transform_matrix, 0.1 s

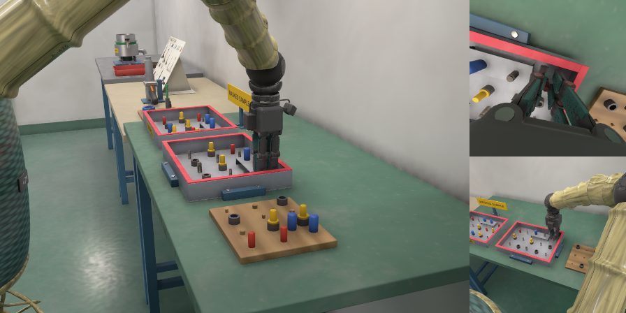R 708 126 45, 0 1 -100, 15 -99 -1, 12. Camera 480 -945 428, 14 94 -31, 99 -15 -2
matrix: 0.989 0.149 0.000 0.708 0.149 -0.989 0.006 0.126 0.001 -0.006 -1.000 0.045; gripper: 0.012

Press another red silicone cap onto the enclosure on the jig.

matrix: 0.989 0.148 -0.001 0.708 0.148 -0.989 0.007 0.126 0.000 -0.007 -1.000 0.031; gripper: 0.006
